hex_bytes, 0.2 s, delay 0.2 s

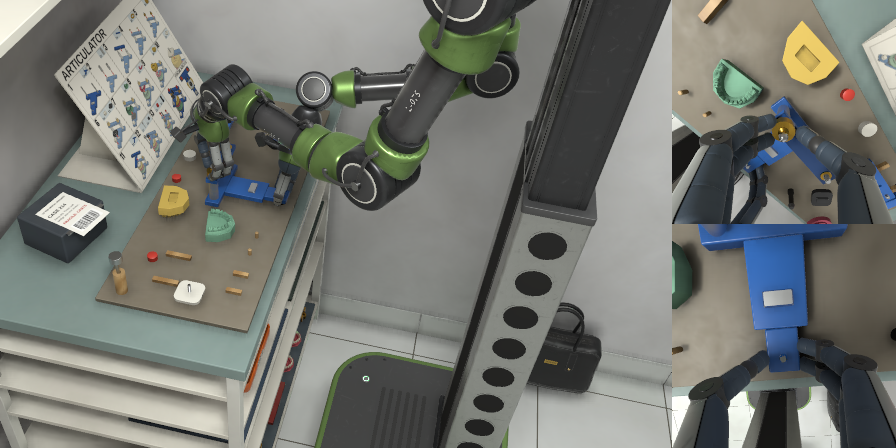R -36 1058 1221, -20 98 4, 20 1 98, 28, tips 0 -23 145, 12 22 145, -12 22 145. L -175 983 1200, 0 100 0, -57 0 82, 22, tips 0 22 146, 12 -17 147, -12 -17 147. Base. Camera 1947, 5 68 73, 100 -8 0

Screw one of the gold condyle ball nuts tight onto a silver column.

800800800800800800E598008008008008008008008008008037FF805808801D74FD68008118068008008008007F1808800800800
